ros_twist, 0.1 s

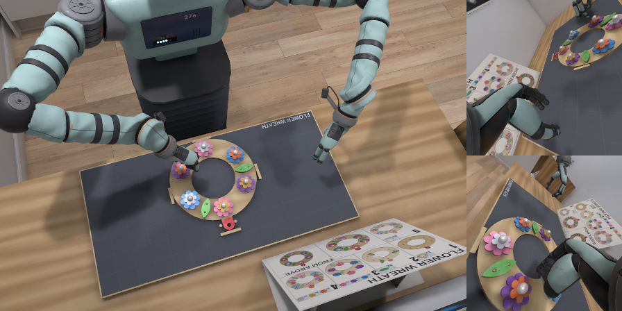R 412 -63 83, 1 0 -100, 58 82 1, 0, tips 18 37 67, 15 41 104, 5 37 62. L 488 311 117, 0 0 -100, -71 71 0, 40, tips 12 -13 105, 20 -66 105, 5 -66 105. Base. Camera 848 -121 1128, -38 17 -91, 30 95 5

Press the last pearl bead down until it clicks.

right_twist: {linear: {x: -0.044, y: -0.068, z: -0.043}, angular: {x: 0.00, y: 0.00, z: 0.00}}
right_gripper: {position: 0.000}
right_thumb: {thumb_x: 0.000, thumb_y: 0.000, thumb_z: 0.000}
right_index: {index_x: 0.000, index_y: 0.000, index_z: 0.000}
right_middle: {middle_x: 0.000, middle_y: 0.000, middle_z: 0.000}
left_twist: {linear: {x: 0.000, y: 0.000, z: 0.000}, angular: {x: 0.00, y: 0.00, z: 0.00}}
left_gripper: {position: 0.040}
left_thumb: {thumb_x: 0.000, thumb_y: 0.000, thumb_z: 0.000}
left_index: {index_x: 0.000, index_y: 0.000, index_z: 0.000}
left_middle: {middle_x: 0.000, middle_y: 0.000, middle_z: 0.000}
cmd_vel: {linear: {x: 0.000, y: 0.000}, angular: {z: 0.00}}
